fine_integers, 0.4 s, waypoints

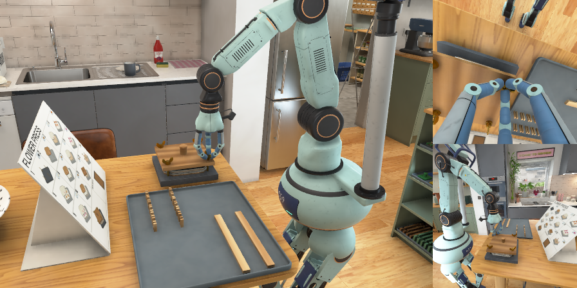R 355 -30 1036, 0 0 -100, 19 98 0, 8, tips 0 -11 147, 8 5 147, -13 8 147. Base. Camera 654 996 1545, -28 -87 -40, -96 29 2
35472,-3015,103628,-3043,-31230,34,751,0,-1053,14656,806,522,14666,-1281,804,14715,0,0,0

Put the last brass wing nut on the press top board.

35596,-2848,103408,-13476,-28353,14,0,0,-401,14355,311,314,14366,-488,248,14303,11,-5,0
